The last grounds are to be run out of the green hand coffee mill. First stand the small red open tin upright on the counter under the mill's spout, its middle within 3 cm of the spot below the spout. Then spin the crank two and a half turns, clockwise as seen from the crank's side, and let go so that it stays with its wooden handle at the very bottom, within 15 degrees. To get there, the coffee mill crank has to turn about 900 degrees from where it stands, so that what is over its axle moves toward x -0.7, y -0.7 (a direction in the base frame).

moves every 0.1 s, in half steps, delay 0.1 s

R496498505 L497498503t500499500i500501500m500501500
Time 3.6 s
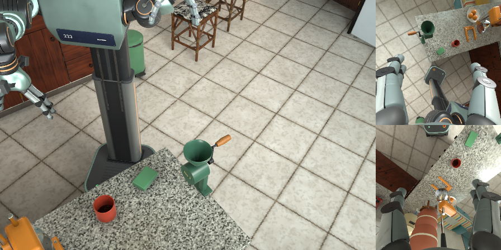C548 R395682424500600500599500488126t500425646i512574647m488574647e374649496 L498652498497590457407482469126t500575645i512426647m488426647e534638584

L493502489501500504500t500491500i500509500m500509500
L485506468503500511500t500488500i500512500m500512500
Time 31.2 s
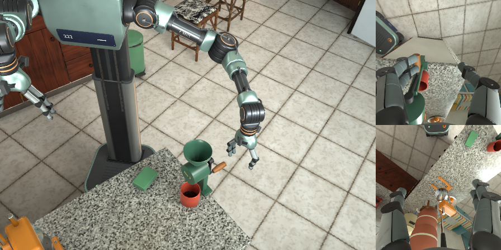C548 R395682423500600500599500488126t500425646i512574647m488574647e374650496 L568774454498599489567493426079t500549646i512452647m488453647e544705536

L515482498
L504492501
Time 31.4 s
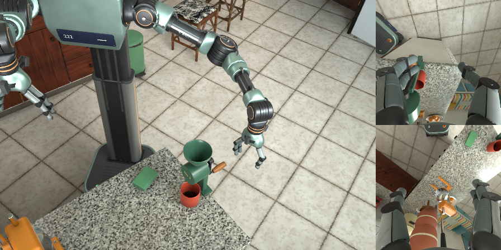C548 R395681423499600500599501488126t500425646i512574647m488574647e374650496 L572771453498599489567493426080t500549646i512452646m488452647e543706534

hold
hold
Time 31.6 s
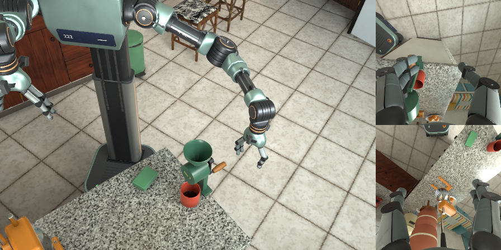C548 R395681423500600500599500488126t500425646i512574647m488574647e374650496 L573770453498599489567493426080t500549646i512452646m488452647e543706533

hold
hold
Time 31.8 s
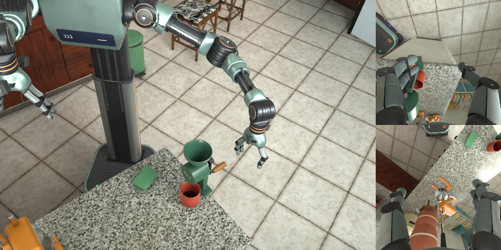C548 R395681423500600500599500488126t500425646i512574647m488574647e374650496 L573770453498599489567493426080t500549646i512452646m488452647e543706533

hold
hold
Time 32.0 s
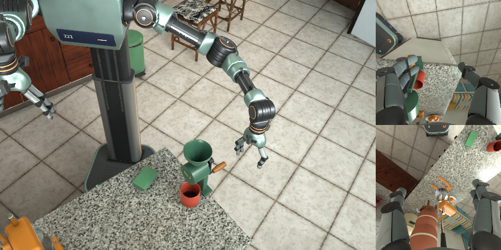C548 R395681423500600500599500488126t500425646i512574647m488574647e374650496 L573771453498599489567493426080t500549646i512452646m488452647e543706533

hold
hold
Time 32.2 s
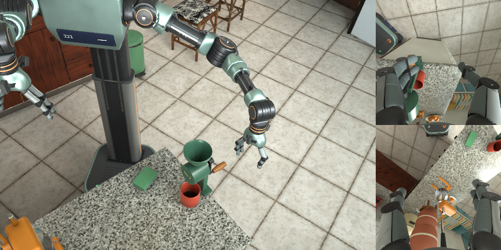C548 R395681423500600500599500488126t500425646i512574647m488574647e374650496 L573771453498599489567493426080t500549646i512452646m488452647e543706533

hold
hold
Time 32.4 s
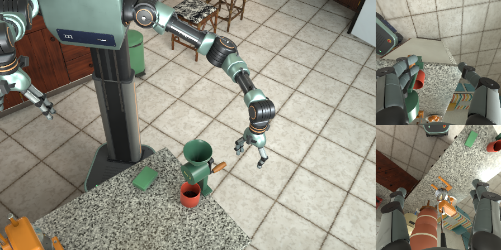C548 R395681423500600500599500488126t500425646i512574647m488574647e374650496 L573771453498599489567493426080t500549646i512452646m488452647e543706533

done
